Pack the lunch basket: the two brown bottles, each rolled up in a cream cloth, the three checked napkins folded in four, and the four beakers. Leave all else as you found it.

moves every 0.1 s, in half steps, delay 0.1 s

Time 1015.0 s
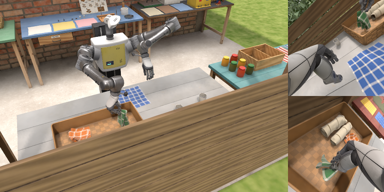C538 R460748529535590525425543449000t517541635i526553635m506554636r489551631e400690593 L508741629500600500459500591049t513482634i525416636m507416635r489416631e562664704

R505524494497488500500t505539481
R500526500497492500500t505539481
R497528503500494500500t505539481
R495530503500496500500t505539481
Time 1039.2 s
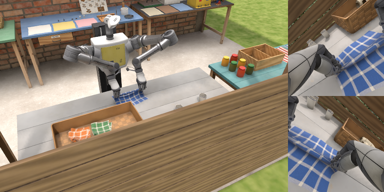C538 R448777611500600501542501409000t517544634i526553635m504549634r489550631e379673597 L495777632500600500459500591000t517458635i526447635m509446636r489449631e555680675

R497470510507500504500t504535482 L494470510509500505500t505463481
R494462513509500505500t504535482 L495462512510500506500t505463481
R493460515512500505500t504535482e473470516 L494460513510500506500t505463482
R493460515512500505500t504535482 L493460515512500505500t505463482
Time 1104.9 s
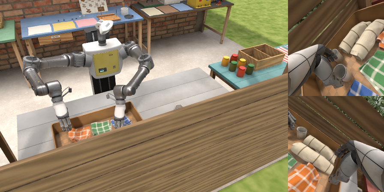C538 R384739496500600500541500409075t511505634i525596635m507597636r489597632e313685582 L459763515500600500502500600075t511495634i525404636m507404635r489403631e506699613

L527442512499496502500t499505500r500494500
L550444521500496500500r500496500
L572452529500494500500
L582468533500494500500
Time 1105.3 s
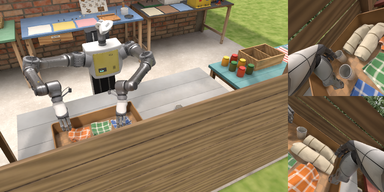C538 R384739496500600500541500409075t511505634i525596635m507597636r489597632e313685582 L466751517500600499499501600086t510500634i525398636m507398635r488397631e513692618

L588484535500492500500
L588494535500492500500
L587498537502492501500
L587500537502490501500
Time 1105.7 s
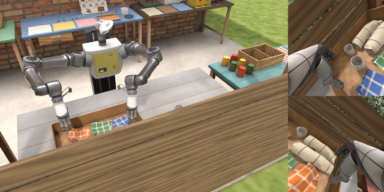C538 R384739496500600500541500409075t511505634i525596635m507597636r489597632e313685582 L483749524500600499494501600086t510500634i525398636m507398635r488397631e527690626

L588500538501490498500
L588500538501490498500
L587500537500490500500
L588500535502490501500
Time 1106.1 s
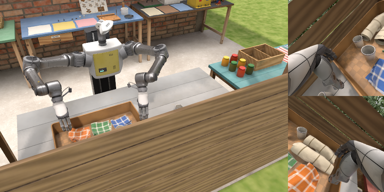C538 R384739496500600500541500409075t511505634i525596635m507597636r489597632e313685582 L501749531500600499487501599086t510500634i525398636m507398635r488397631e538690636

L588500535500490500500e539500541
L587502537500492500500
L585508535500492500500
L582520536502492501500
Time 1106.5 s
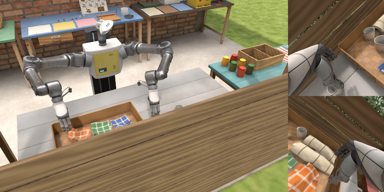C538 R384739496500600500541500409075t511505634i525596635m507597636r489597632e313685582 L519750538500600499480501598086t510500634i525398636m507398635r488397631e547690645

L574540531501492498500
L562556526
L544552519500496500500
L528538513
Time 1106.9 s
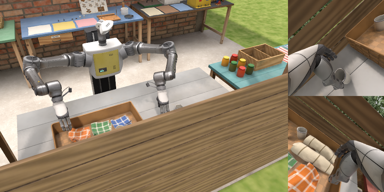C538 R384739496500600500541500409075t511505634i525596635m507597636r489597632e313686582 L533759543500600500476500597086t510500634i525398636m507398635r488397631e553695651

L515518507
hold
L500498503
hold
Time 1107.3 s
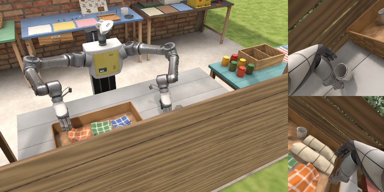C538 R384739496500600500541500409075t511505634i525596635m507597636r489597632e313685582 L536763544500600500475500597086t510500634i525398636m507398635r488397631e553696652

L499502502
L499516502
L497534500
L497544500
L496546502
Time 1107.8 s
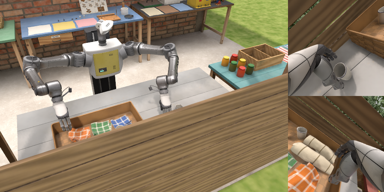C538 R384739496500600500541500409075t511505634i525596635m507597636r489597632e313685582 L536767544500600500475500597086t510500634i525398636m507398635r488397631e553699651

L496546502
L494540500
L497526500
hold
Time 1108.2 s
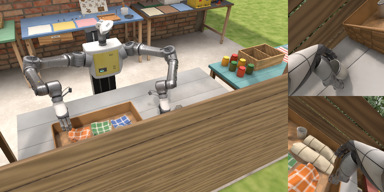C538 R384739496500600500541500409075t511505634i525596635m507597636r489597632e313685582 L535777544500600500475500597086t510500634i525398636m507398635r488397631e553703649

L500498503
hold
Lt500498500i500501500m500502500r500502500
Lt501495500i500504500m500505500r500505500
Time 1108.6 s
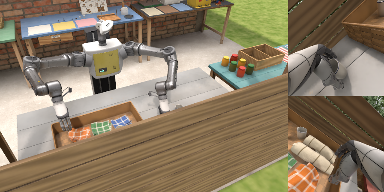C538 R384739496500600500541500409075t511505634i525596635m507597636r489597632e313685582 L535777544500600500475500597086t510500634i525398636m507398635r488397631e553703649

Lt501495500m500505500r500505500
Lt501495500i500504500m500505500r500505500
Lt501495500i500504500m500505500r500505500
Lt501495500i500504500m500505500r500505500
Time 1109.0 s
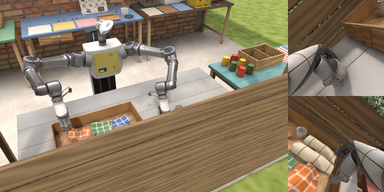C538 R384739496500600500541500409075t511505634i525596635m507597636r489597632e313685582 L535777544500600500475500597073t511494634i525403636m507405635r489404631e553703649

Lt501495500i500504500m500505500r500505500
Lt501495500i500504500m500505500r500505500
Lt501495500i500504500m500505500r500505500
Lt501495500i500504500m500505500r500505500
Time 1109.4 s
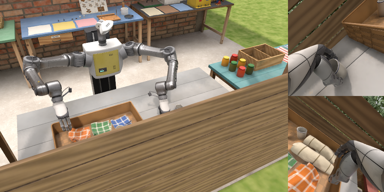C538 R384739496500600500541500409075t511505634i525596635m507597636r489597632e313685582 L535777543500600500475500597061t512487634i525409636m507411635r489410631e553703649

Lt501496500i500504500m500505500r500505500
Lt501496500i500504500m500505500r500505500
Lt501496500i500505500m500500501r500505500
Lt500501500i500505500m500499500r500505500
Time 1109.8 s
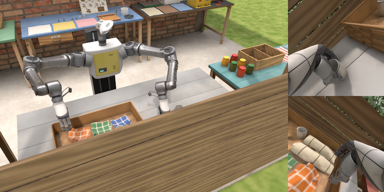C538 R384739496500600500541500409075t511505634i525596635m507597636r489597632e313685582 L535777543500600500475500597054t513484634i525414636m507415636r489417631e553703649

Li500505500r500505500
Li500505500r500505500
Li500506500r500505500
Li500506500r500499500
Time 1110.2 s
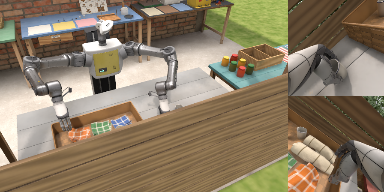C538 R384739496500600500541500409075t511505634i525596635m507597636r489597632e313685582 L535777543500600500475500597053t513486634i525420636m507414635r489422631e553703649

Li500506500r500498500
Lt500494500i500502499m500501500r500501500
Lt501489500i499503499m500502500r500501500
Lt501485499i499505499m500503500r500502500
